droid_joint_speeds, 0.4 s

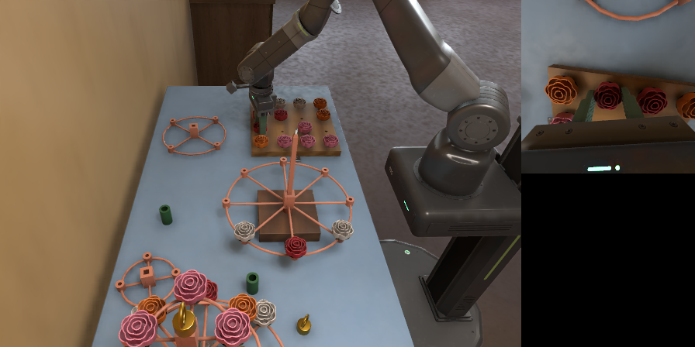R joints 26 56 80 0 44 -38, 520 -294 42, 0 0 -100, 22 -98 0, 41. Torso joints 467. Base. Camera 571 662 727, -4 -73 -68, -100 4 2

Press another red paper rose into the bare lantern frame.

[0.00, 0.00, 0.00, 0.00, 0.00, 0.00, 0.65, 0.000, 0.000, 0.000, 0.000]
